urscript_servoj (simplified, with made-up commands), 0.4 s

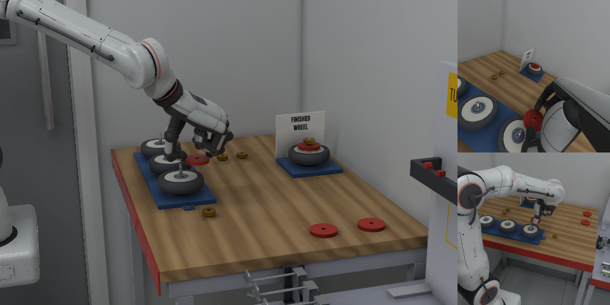R joints 24 -4 120 30 54 -66, 544 -58 89, -4 28 -96, 99 12 -1, 27, tips 23 34 156, 23 100 157, 9 64 89, -14 60 79, -31 59 72. Torso joints 383. Base. Camera 220 -1579 590, 24 92 -30, 97 -26 -2
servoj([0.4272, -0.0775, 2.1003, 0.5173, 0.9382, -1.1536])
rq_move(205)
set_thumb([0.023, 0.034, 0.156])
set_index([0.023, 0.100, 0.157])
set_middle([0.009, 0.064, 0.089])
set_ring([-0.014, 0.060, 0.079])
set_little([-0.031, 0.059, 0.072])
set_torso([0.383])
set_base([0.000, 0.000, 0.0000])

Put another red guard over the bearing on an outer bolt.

servoj([0.4261, -0.1813, 2.2184, 0.5520, 0.9129, -1.1771])
rq_move(233)
set_thumb([0.024, 0.045, 0.152])
set_index([0.025, 0.090, 0.153])
set_ring([-0.015, 0.060, 0.079])
set_little([-0.030, 0.059, 0.073])
